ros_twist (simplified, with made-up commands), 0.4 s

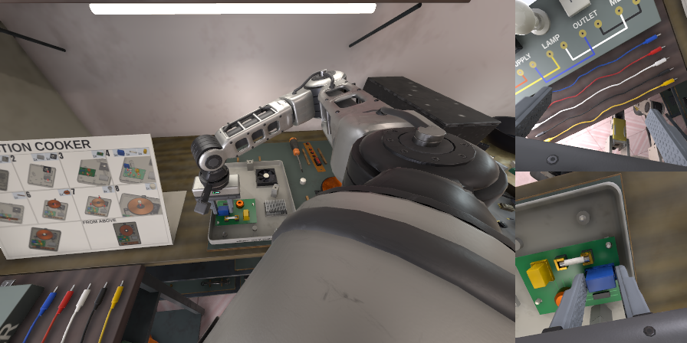R 342 -223 850, 0 0 -100, 73 68 0, 35. L 404 295 1081, 0 0 -100, 0 -100 0, 110. Base. Head -52 45. Camera 90 -64 1284, 44 -56 -71, -79 -62 0

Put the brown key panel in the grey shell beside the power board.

right_twist: {linear: {x: 0.015, y: -0.061, z: 0.092}, angular: {x: 0.00, y: 0.00, z: 0.31}}
right_gripper: {position: 0.035}
left_twist: {linear: {x: 0.000, y: 0.000, z: 0.000}, angular: {x: 0.00, y: 0.00, z: 0.00}}
left_gripper: {position: 0.110}
cmd_vel: {linear: {x: 0.000, y: 0.000}, angular: {z: 0.000}}
head: {pan: 0.00, tilt: 0.00}
